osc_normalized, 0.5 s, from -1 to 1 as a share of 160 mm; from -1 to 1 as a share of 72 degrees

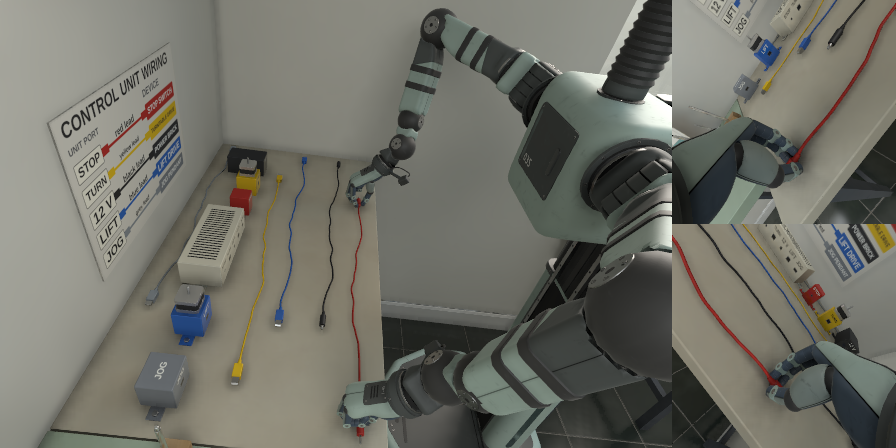R 404 -300 12, -3 0 -100, 99 13 -3, 7, tips 13 28 104, 20 46 105, 5 48 105, -8 34 54. L 402 323 12, 0 2 -100, -99 12 1, 8, tips 13 -26 105, 20 -46 105, 5 -47 105, -8 -34 55. Base. Camera 498 647 660, -3 -79 -61, -99 -5 11

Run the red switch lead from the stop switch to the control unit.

[0.023, 0.079, 0.224, -0.005, -0.009, 0.135, 1.00, 0.006, 0.030, -0.014, -0.004, -0.020, -0.012, -0.006, -0.019, -0.013, 0.000, 0.000, -0.008, 0.019, -0.104, 0.243, 0.010, -0.005, -0.130, 1.00, 0.007, -0.051, -0.024, -0.009, 0.033, -0.011, -0.005, 0.032, -0.009, 0.000, -0.001, -0.018, 0.000, 0.000, 0.000]
